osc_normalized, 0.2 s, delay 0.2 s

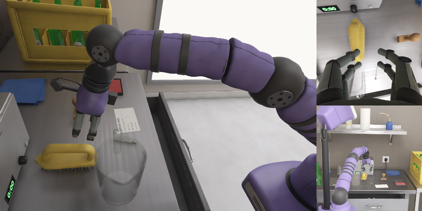R 278 682 1024, 12 23 -96, 99 -11 10, 41, tips 18 -29 146, 18 28 146, -18 28 146, -18 -28 146. Camera -138 638 1442, 73 -27 -63, -23 -96 14

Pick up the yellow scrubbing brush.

[-0.031, 0.023, -0.122, -0.019, 0.056, 0.009, 0.34, 0.000, 0.000, 0.000, 0.000, 0.000, 0.000, 0.000, 0.000, 0.000, 0.000, 0.000, 0.000]
